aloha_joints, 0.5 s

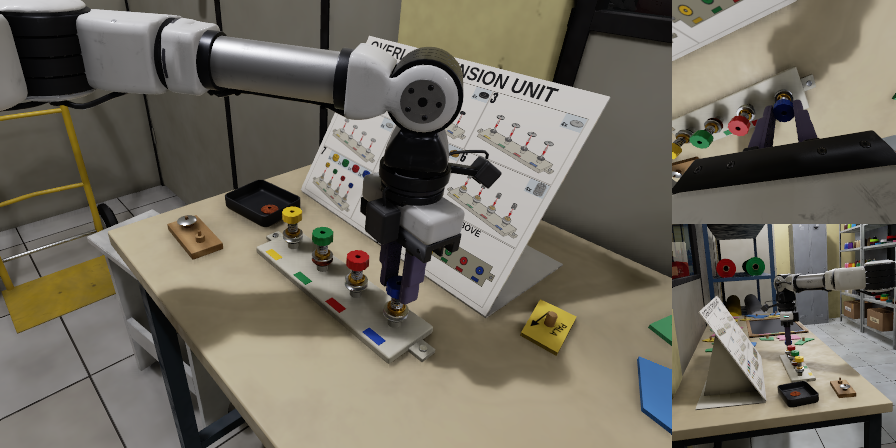R joints -37 89 93 88 91 87 136, 799 -70 76, -1 0 -100, -12 -99 0, 26. Torso joints 606. Camera 478 -342 417, 54 65 -54, 78 -62 3
[-0.648, 1.554, 1.621, 1.544, 1.582, 1.524, 2.371, 0.24, 0.606]

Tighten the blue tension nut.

[-0.651, 1.552, 1.611, 1.544, 1.586, 1.533, 2.445, 0.34, 0.602]
